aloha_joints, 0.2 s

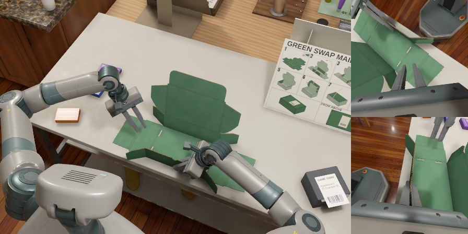R joints 62 28 -78 111 78 -63 158, 504 56 20, -6 57 -82, 99 14 2, 3. L joints 58 57 -58 112 87 -82 102, 557 257 71, 5 -37 -93, -78 56 -26, 22. Torso joints 671. Base. Camera -70 -306 1299, 49 31 -82, 52 -85 -1
[1.005, 0.986, -1.006, 1.956, 1.517, -1.431, 1.776, 0.17, 1.088, 0.497, -1.369, 1.934, 1.356, -1.097, 2.759, 0.02, 0.671, 0.000, 0.000, 0.000]

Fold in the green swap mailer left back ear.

[0.900, 1.130, -0.922, 1.908, 1.668, -1.267, 1.883, 0.14, 1.079, 0.495, -1.373, 1.924, 1.350, -1.091, 2.750, 0.00, 0.671, 0.000, 0.000, 0.000]
